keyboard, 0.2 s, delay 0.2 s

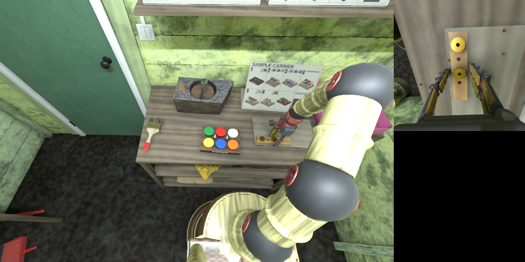R 458 885 458, 0 100 0, 7 0 100, 56. Base. Head 2 60. Camera 1719, 0 86 50, 100 0 0

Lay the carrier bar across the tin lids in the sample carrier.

> x31
